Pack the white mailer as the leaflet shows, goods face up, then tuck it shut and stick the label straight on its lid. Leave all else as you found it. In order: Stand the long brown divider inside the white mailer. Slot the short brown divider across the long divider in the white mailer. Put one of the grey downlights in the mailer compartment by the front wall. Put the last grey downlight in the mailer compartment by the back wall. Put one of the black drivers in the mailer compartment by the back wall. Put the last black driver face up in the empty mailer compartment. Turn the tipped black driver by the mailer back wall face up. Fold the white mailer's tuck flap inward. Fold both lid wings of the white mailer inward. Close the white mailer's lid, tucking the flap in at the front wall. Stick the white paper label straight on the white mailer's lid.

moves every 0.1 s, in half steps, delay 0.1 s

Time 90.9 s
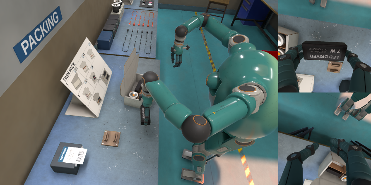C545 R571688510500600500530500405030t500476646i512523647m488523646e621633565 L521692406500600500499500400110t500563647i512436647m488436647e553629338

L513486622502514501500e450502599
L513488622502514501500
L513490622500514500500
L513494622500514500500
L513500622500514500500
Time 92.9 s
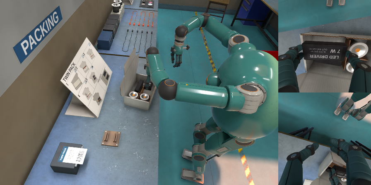C545 R571688510500600500530500405030t500476646i512523647m488523646e621633565 L529704474505598519473520406110t500563646i512436647m488436647e541644390

L500536500
L500534500497502500500
L498532499490500502500
L498528499486500504500
L500526500483500504500
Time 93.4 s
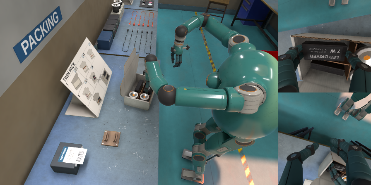C545 R571688510500600500530500405030t500476646i512523647m488523646e621633566 L529712474505598517472518406110t500563646i512436647m488436647e542647390

L500522500483500504500
L500520500485500506500
L500520500485500506500
L500520500486500504500
L500510500490500502500
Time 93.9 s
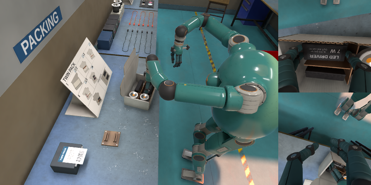C545 R571688510500600500530500405030t500476646i512523647m488523646e621633565 L529718474501600503471503404110t500563646i512436647m488436647e543648399

Lt500491501i500508501m500507501
L500500500t500497501i500503501m500502501
Lt500501500i500499500m500499500
Lt500501500i500498500m500499500
hold
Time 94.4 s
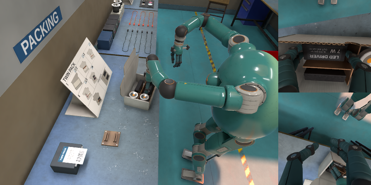C545 R571688510500600500530500405030t500476646i512523647m488523646e621633565 L529719474500600500471500404113t500565646i512435647m488435647e544648401

hold
L500500497t500502500i500498500m500497500
L498500496t500503500i500497500
Li500499500
Li500501500m500501500
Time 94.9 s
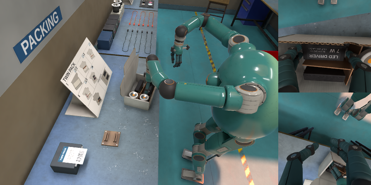C545 R571688510500600500530500405030t500476646i512523647m488523646e621633565 L529719473500600500471500404119t500568646i512432647m488432647e544648401

Lm500502500
hold
hold
hold
L500490500
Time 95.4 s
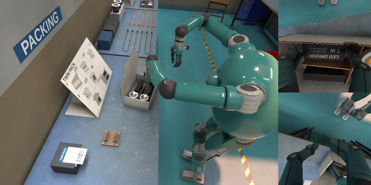C545 R571688510500600500530500405030t500476646i512523647m488523646e621633565 L529719473500600500471500404117t500568646i512433647m488434647e544648401

L500478500
L500468500
L501462498t500501500i500499500m500499500
L500458500m500498500
L494456501t500501500i500499500
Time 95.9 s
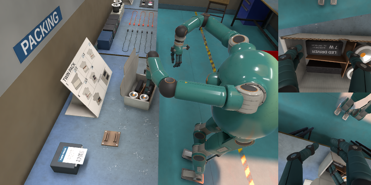C545 R571688510500600500530500405030t500476646i512523647m488523646e621633565 L529710473500600500471500404119t500569646i512432647m488433647e543643400

L480466502507500501500i500499500
L465478505513502500500
L454490506516504500500
L450494508517504501500m500500499
L450496508517502501500t500500499
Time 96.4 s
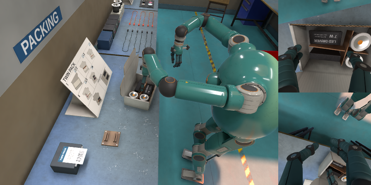C545 R571688510500600500530500405030t500476646i512523647m488523646e621633565 L521705475500600509470509405121t500569646i512431647m488432647e543642398

L454494506514502501500
L472496503509502502500m500499500
Lt500501500
hold
hold
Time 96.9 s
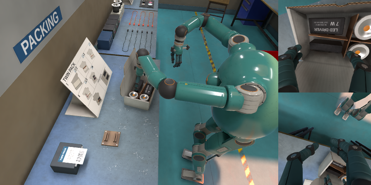C545 R571688510500600500530500405030t500476646i512523647m488523646e621633565 L513704476500598518468517407122t500570645i512431647m488431647e542643396

L500502500501500498500
L499506502
L497510503503500497500
L497512503
L497512503504500498500
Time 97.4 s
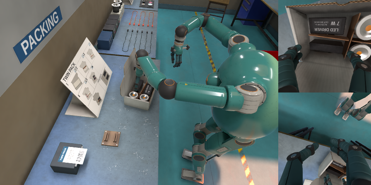C545 R571688510500600500530500405030t500476646i512523647m488523646e621633565 L513705476501598519469519407122t500570645i512431647m488431647e542644397

L497512503
L497510503501500498500
L499514504501500498500
L499500502500500500500
L498502496t500498501
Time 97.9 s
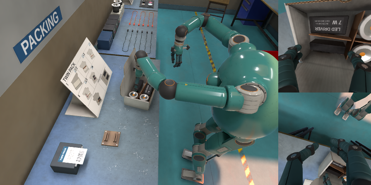C545 R571688510500600500530500405030t500476646i512523647m488523646e621633565 L513707477501598519469519407123t500571645i512431647m488431647e543645398

Lt500498501
hold
hold
hold
L500502500501500498500
L498502499505500497500
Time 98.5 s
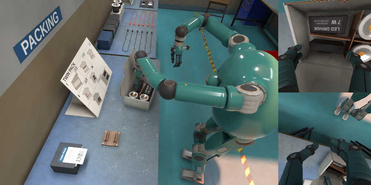C545 R571688510500600500530500405030t500476646i512523647m488523646e621633565 L512707477501598520469519407121t500570646i512431647m488431647e543645397

L500500500509502495500
L500504500512502495500t500499500
L499510502515500494500
L500516500515500494500
L498502499497500500500
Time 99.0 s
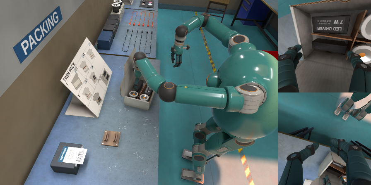C545 R572688510500600500530500405030t500476646i512523647m488523646e621633565 L513706478505596529469529410118t500566646i512431647m488431647e542647393

Lt500504499
hold
hold
hold
L502500501500500500500
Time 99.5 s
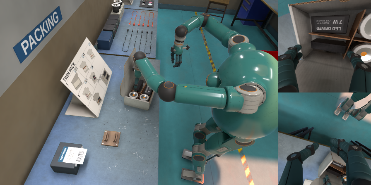C545 R571688510500600500530500405030t500476646i512523647m488523646e621633565 L512706477504597526469526409122t500570645i512431647m488431647e542646395

L502498501502500501500
L499490504506500508500
L495484509514500514500
L489488520520502519500
L485498524523502519500
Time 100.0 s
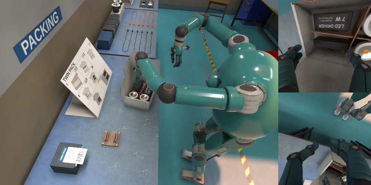C545 R571688510500600500530500405030t500476646i512523647m488523646e621633565 L511703479497594533467530411122t500570645i512431647m488431647e542646392

L488508521519502515500
L493518512512500510500
L498526506506500505500
L498528499
L496520492497500500500
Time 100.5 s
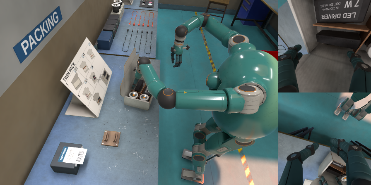C545 R571688510500600500530500405030t500476646i512523647m488523646e621633565 L509708483488589544462537415122t500570645i512431647m488431647e542651387

L496510486494500501500
L496506483493498499500
L497504482493498499500
L496504483493498499500
L499504486490500497500
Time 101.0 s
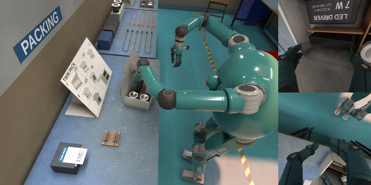C545 R571688510500600500530500405030t500476646i512523647m488523646e621633565 L508710479488591539463533413121t500570645i512431647m488431647e542650386

L508504491485500490500
L515504497484498484500
L517506501483498483500
L514508501480498486500
L513512503481498492500
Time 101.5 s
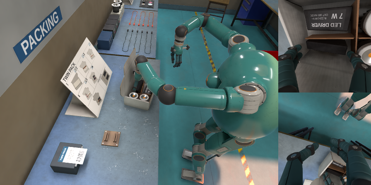C545 R571688510500600500530500405030t500476646i512523647m488523646e621633565 L511711477498597526467524409121t500570645i512431647m488431647e542649392

L512514505481500495500
L507516504480500499500
L503516505479500503500
L501518506479500506500
L502516504482500506500
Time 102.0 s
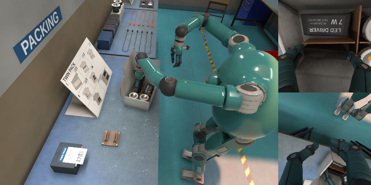C545 R571688510500600500530500405030t500476646i512523647m488523646e621633565 L513715478499600507468507406121t500570645i512431647m488431647e545647405

L502508501489500504500
hold
L499500502
hold
hold
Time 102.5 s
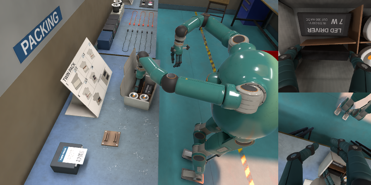C545 R571688510500600500530500405030t500476646i512523647m488523646e621633565 L513717478497600501468500405121t500570645i512431647m488431647e547647411

L500500497t500494501i500504500m500505500
hold
L500500497t500495500i500504500m500504500
Lt500500499i500503500m500503500
Lt500499501i500501501
Lt500496502i500502501m500504501
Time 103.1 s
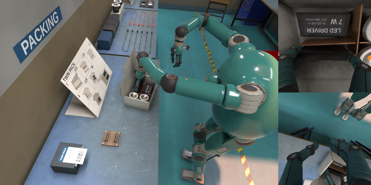C545 R571688510500600500530500405030t500476646i512523647m488523646e621633565 L513717477497600501468500405113t500566645i512436647m488436647e547647410

Lt500494502i500502501m500502501
Lt500493501i500504500m500504501
Lt500494501m500505501
Lt500495501
hold
L498498499503498505500i500504501
L497496497504498511500
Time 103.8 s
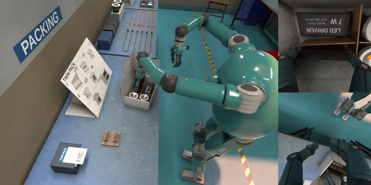C545 R571688510500600500530500405030t500476646i512523647m488523646e621633565 L513717477496600501468500405111t500565646i512436647m488436647e546647409

L497496497506498515500
L497498500508498519500
L497500500508496522500
L494498501507496524500
L494498501507498526500
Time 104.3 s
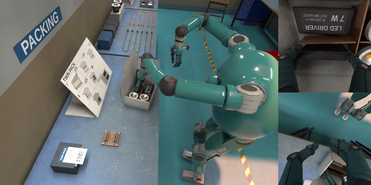C545 R571688510500600500530500405030t500476646i512523647m488523646e621633565 L512716477482598506470500405112t500565646i512436647m488436647e544646403

L496500502507498526500
L497500500507498524500
L497500503508498522500
L499502502506498518500e499518489
L497502500504498517500e502536488
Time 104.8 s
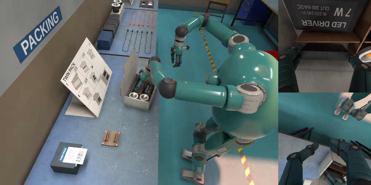C545 R571688510500600500530500405030t500476646i512523647m488523646e621633565 L510716478460591512472500404112t500565646i512436647m488436647e543645399

L496502499503498513500e503538490
L497500500502498510500e504530493
hold
hold
hold
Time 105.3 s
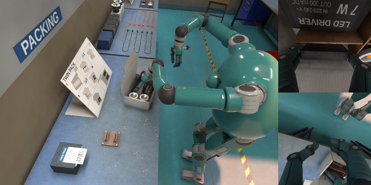C545 R571688510500600500530500405030t500476646i512523647m488523646e621633565 L509716478451586514473500404112t500565646i512436647m488436647e543653396

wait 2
L503502500
L504504498500502497500t500496501m500504501
L507506498498502496500
L507504498499500494500
L507506498498500493500
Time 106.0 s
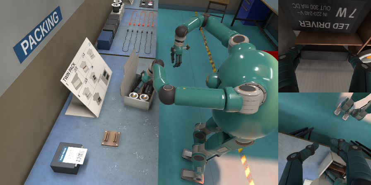C545 R571688510500600500530500405030t500476646i512523647m488523646e621633565 L510717478452587514473500404112t500565646i512436647m488436647e543653396

L504508498498500493500
L504508498498500493500
L504510498498500493500
L504510498498500493500
L503510500499500492500
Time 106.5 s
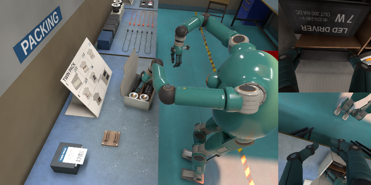C545 R571688510500600500530500405030t500476646i512523647m488523646e621633565 L512718477458590512473500404112t500565646i512436647m488436647e544653397

hold
hold
L498504499498502499500t500497501
L497502500499502502500i500503501
L493502502500500503500m500503501
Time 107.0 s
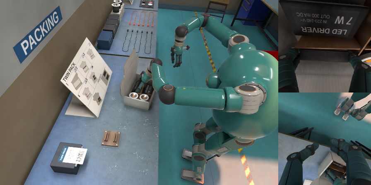C545 R571688510500600500530500405030t500476646i512523647m488523646e621633565 L512718477460591512473500404112t500566646i512436647m488436647e544653397

L492502501502500504500m500503500
L492504501501500506500
L496508502500500503500
L502510501500500497500
L503512500498500493500t500497500
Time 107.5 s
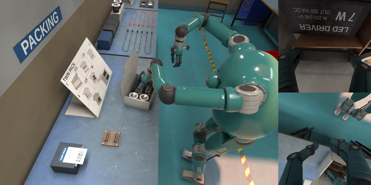C545 R571688510500600500530500405030t500476646i512523647m488523646e621633565 L511718478458590512473500404113t500566646i512436647m488436646e544654397

L503514500498500490500i500502500
L503512500498500490500
L501512498499500492500t500497501
L501510498499500494500
L501510498499500494500
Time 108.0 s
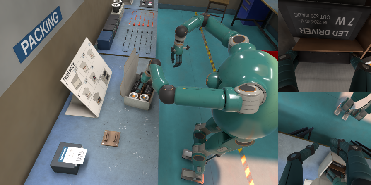C545 R571688510500600500530500405030t500476646i512523647m488523646e621633565 L512721477464593510473500404113t500566645i512437647m488436646e544654398

L500506500
hold
hold
L500500500
hold
hold
hold
L500500500
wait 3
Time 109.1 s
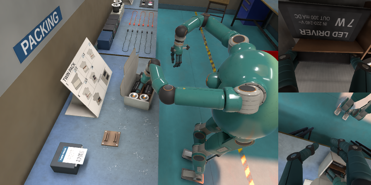C545 R571688510500600500530500405030t500476646i512523647m488523646e621633565 L512721477465593510473500404113t500566645i512437647m488435646e544654398

Lt500498501i500501500m500503501
L500502500t500499500i500501500m500501500
L499504502t500501500i500499500m500499500
Lt500502500i500497500m500498500
Lt500503500m500498500
hold
Lm500499500
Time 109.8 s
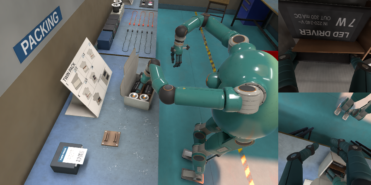C545 R571688510500600500530500405030t500476646i512523647m488523646e621633565 L512721477465593510473500404117t500568645i512434647m488433646e544655399

hold
Lt500502500i500499500m500498500
Lt500503500
hold
hold
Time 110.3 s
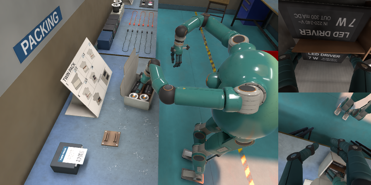C545 R571688510500600500530500405030t500476646i512523647m488523646e621633565 L512721477465593510473500404122t500571645i512433647m488430646e544655399

hold
hold
L500498500t500499500m500503501
L499496502t500495501i500503501m500505502
L499486502
L500476503m500503501
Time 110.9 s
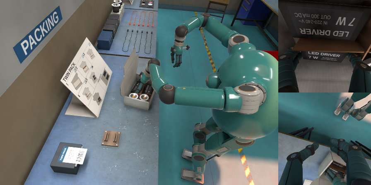C545 R571688510500600500530500405030t500476646i512523647m488523646e621633565 L512720478465593510473500404117t500568646i512434647m488434647e544654399

L502470501t500500499i500498499m500499499
L501468498t500501499i500498499m500498499
L500456497
L498448493498502499500
L492456481497504497500
